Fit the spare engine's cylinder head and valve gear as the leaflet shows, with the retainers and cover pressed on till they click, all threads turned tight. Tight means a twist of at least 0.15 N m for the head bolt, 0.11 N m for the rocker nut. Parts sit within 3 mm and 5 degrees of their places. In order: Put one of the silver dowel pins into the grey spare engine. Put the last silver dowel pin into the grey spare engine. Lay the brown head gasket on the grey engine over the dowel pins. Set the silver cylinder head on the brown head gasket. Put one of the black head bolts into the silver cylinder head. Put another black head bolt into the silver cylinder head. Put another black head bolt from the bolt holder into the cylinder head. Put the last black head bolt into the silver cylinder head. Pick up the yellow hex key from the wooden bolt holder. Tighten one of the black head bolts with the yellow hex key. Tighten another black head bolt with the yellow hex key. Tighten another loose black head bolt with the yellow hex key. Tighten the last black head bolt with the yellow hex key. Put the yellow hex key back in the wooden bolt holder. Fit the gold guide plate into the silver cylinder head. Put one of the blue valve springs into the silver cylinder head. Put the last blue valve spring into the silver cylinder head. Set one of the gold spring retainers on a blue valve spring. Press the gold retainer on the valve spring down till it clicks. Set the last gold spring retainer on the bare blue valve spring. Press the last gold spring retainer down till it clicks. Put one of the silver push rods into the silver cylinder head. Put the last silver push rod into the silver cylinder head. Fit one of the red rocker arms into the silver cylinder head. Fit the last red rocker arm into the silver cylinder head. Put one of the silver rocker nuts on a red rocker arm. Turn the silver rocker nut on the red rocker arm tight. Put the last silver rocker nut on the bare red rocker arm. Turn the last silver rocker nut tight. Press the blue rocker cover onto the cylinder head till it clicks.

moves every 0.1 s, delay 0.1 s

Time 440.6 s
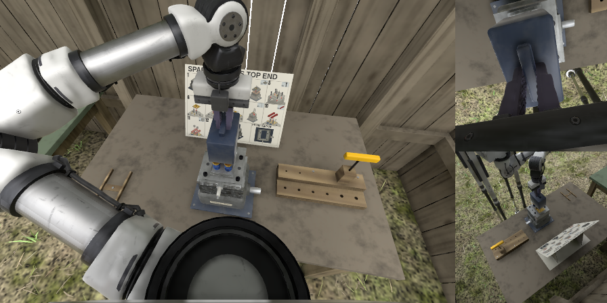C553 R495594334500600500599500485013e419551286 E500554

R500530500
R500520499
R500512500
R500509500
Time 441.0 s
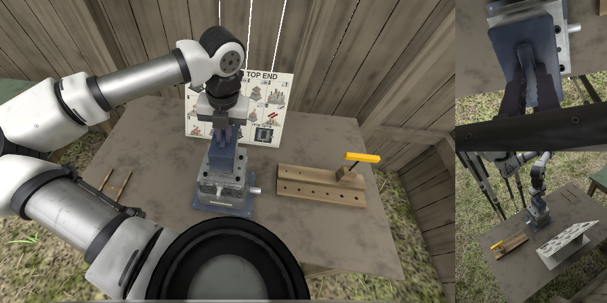C553 R495605334500600500599500485013e418556287 E500554

R500506500
hold
hold
R500498499
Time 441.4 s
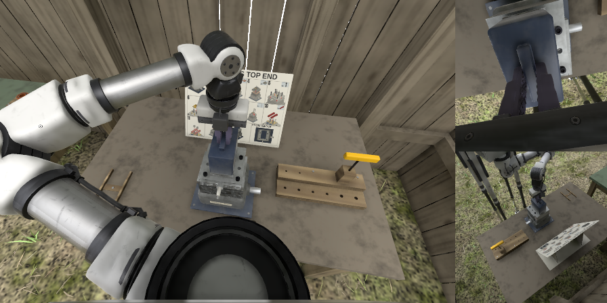C553 R495606335500600499599500485013e418556288 E500554

R500490499
R500477500
R500467500
R500463499
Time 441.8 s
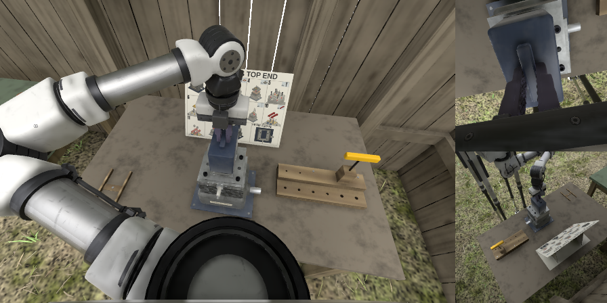C553 R495600334500600500599500485013e419552286 E500554

R501465498
R504472495
R508481489500501500500e504486498
R516490478
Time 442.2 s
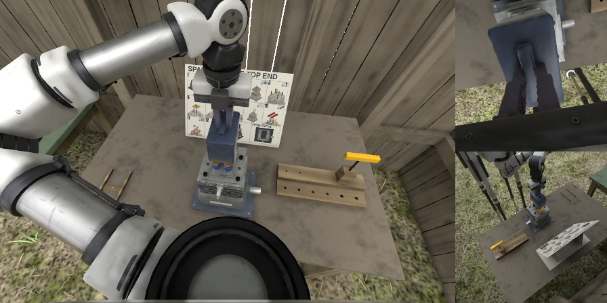C553 R496588333500600500599500485013e420547286 E500554

R521496470
R520500472
R514500481
R508500490
